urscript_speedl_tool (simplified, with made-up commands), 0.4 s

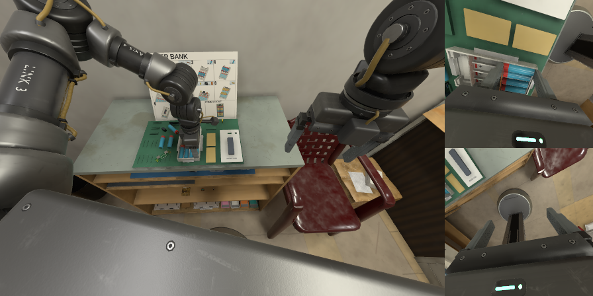R 203 259 177, 0 100 0, 98 0 -21, 110. L -108 501 356, 0 100 0, 4 0 -100, 64. Base. Camera 1430, 0 81 58, 100 0 0

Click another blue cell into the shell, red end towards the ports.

right: speedl(in_tool([0.000, 0.000, 0.000, 0.00, 0.00, 0.00]), a=5)
right: rq_move(0)
left: speedl(in_tool([0.000, -0.001, 0.006, 0.00, 0.00, 0.00]), a=5)
left: rq_move(72)
set_base([0.000, 0.000, 0.000])
